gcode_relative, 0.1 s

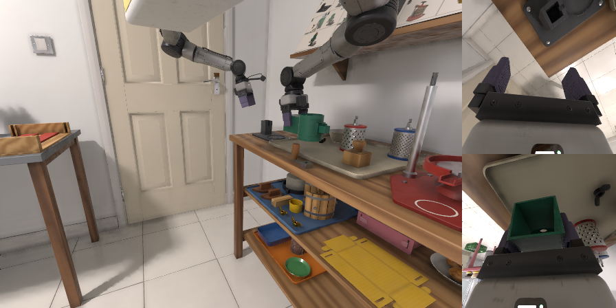R 462 46 835, -3 -20 -98, 99 -16 0, 63. L 465 353 892, 18 -26 -95, -82 -57 0, 94. Base. Camera -192 -506 953, 52 81 -29, 84 -54 0

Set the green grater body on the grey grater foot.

T1 G91 G1 X2.1 Y3.1 Z5.3 A2.7 B-0.3 C0.5 S52.9
